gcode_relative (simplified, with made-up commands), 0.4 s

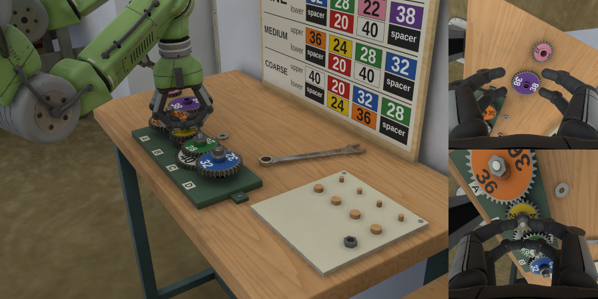R 411 -53 61, 0 0 -100, 94 -35 0, 13, tips 18 -15 131, 18 14 131, -18 7 128, -18 -6 128. L 479 240 105, 0 0 -100, 93 36 0, 55, tips 18 35 135, 18 -36 135, -18 -35 135, -18 35 135. Base. Camera 92 -864 466, 39 79 -47, 88 -47 -7

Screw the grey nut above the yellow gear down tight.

T1 G91 G1 X8.9 Y-0.5 Z0.5 A0.0 B0.1 C28.1 S20.2
T1 M100 (thumb) 0.0 -5.9 0.6
T1 M100 (index) 0.0 6.3 0.8
T1 M100 (middle) 0.0 5.8 0.8
T1 M100 (ring) 0.0 -6.3 0.8
T2 G91 G1 X0.0 Y0.0 Z0.0 A0.0 B0.0 C0.0 S55.0
